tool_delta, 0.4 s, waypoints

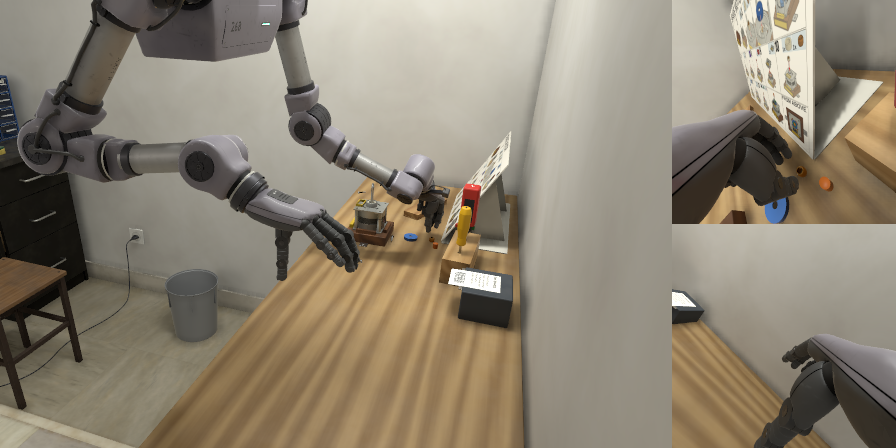R -19 371 665, 31 93 -18, 93 -34 -16, 96, tips 15 -12 123, 26 105 124, 5 106 125, -16 106 122, -40 102 103. L 303 604 1346, 0 100 0, -55 0 -83, 24, tips 15 -27 124, 22 -66 126, 5 -66 126, -11 -40 66, -27 -38 60. Base. Camera 658, 1 41 91, 100 -3 0

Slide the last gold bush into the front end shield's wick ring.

R500500500 L506496539500500499499t500500500i500500500m500500500r500499500l500500499 B500500500
